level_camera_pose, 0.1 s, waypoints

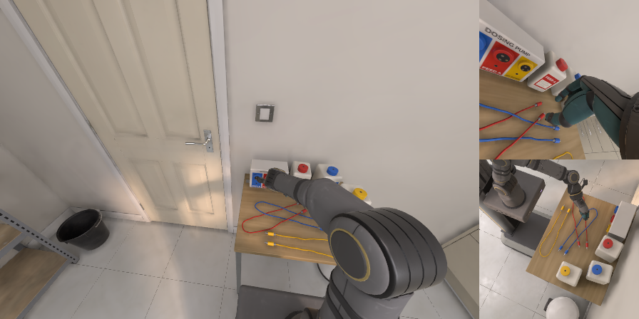R 213 531 450, 18 98 6, 69 -17 71, 17, tips 13 19 105, 13 60 106, 5 36 63. Base. Camera 699, 0 62 78, 100 0 0
R553633363518598506569483571017t500500500i500500500m500500500 B500500500

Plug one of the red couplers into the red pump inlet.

R560639367527596504546483587016
